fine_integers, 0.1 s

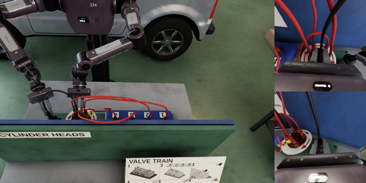R 652 -170 169, 77 42 -48, 47 -88 0, 15. L 650 -17 178, 82 1 -57, 1 -100 0, 15. Base. Camera 1160 192 1001, -62 9 -78, 4 100 8
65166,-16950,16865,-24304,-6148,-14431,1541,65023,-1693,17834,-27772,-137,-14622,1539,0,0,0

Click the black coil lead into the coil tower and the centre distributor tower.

64959,-17042,15354,-24543,-6220,-14110,33,64844,-1640,16277,-28045,-118,-14206,34,7,7,-1
